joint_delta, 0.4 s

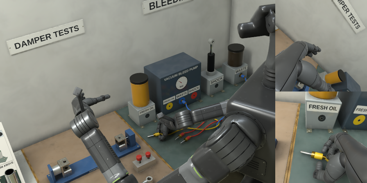R joints 30 28 -58 84 -4 -62 114, 539 -166 -3, 34 31 -89, 70 -71 2, 13, tips 17 27 106, 17 67 108, 6 43 74, -10 40 66, -21 39 59. L joints 38 25 -9 95 68 -61 66, 589 142 387, 14 -97 -17, -96 -18 21, 96, tips 15 12 123, 21 -106 124, 4 -106 125, -13 -107 122, -28 -104 102. Torso joints 396. Base. Camera -274 889 1124, 55 -63 -54, -79 -61 -8

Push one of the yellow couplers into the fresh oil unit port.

R500500500499499500500501t500500500i500500500m500500500r500500500l500500500 B500500500
